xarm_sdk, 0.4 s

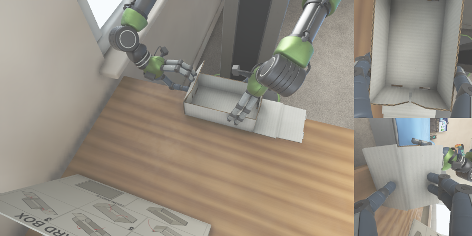R 392 -116 91, -1 96 -29, 0 29 96, 56, tips 0 -40 146, 12 33 146, -12 34 146. L 393 53 56, 3 -37 -93, -100 0 -3, 126, tips 0 80 143, 12 -73 146, -12 -75 145. Base. Camera 871 96 704, -47 -27 -84, -36 93 -10
right.set_servo_cartesian([392.4, -115.7, 90.7, 107.0, -0.1, -179.5])
right.set_gripper_position(378)
right.move_thumb(0.0, -40.0, 145.9)
right.move_index(11.5, 32.7, 146.4)
right.move_middle(-11.5, 33.6, 146.4)
left.set_servo_cartesian([392.5, 53.5, 56.3, -178.0, -21.9, -90.6])
left.set_gripper_position(850)
left.move_thumb(0.0, 79.7, 142.7)
left.move_index(11.5, -73.1, 146.4)
left.move_middle(-11.5, -75.1, 145.1)
base.move(0.0, 0.0, 0.0)

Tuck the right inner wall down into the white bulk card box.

right.set_servo_cartesian([392.8, -104.2, 85.8, 126.7, 0.1, -179.7])
right.set_gripper_position(140)
right.move_thumb(0.0, -20.4, 142.6)
right.move_index(11.5, 23.2, 144.9)
right.move_middle(-11.5, 22.9, 145.0)
left.set_servo_cartesian([391.0, 53.3, 52.4, -177.8, -21.9, -90.7])
left.set_gripper_position(824)
left.move_thumb(0.0, 64.0, 148.9)
left.move_index(11.5, -58.9, 150.8)
left.move_middle(-11.5, -60.2, 150.1)
